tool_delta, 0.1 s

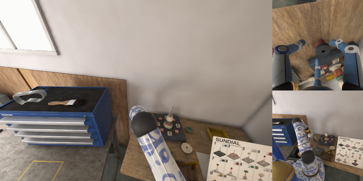R 69 721 534, 28 94 19, 75 -33 57, 75, tips 0 -46 147, 39 23 147, -39 23 146. Base. Camera 772, 0 53 85, 100 0 0

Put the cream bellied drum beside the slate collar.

R492507474500501497504t500497500i503502500m497501500 B500500500
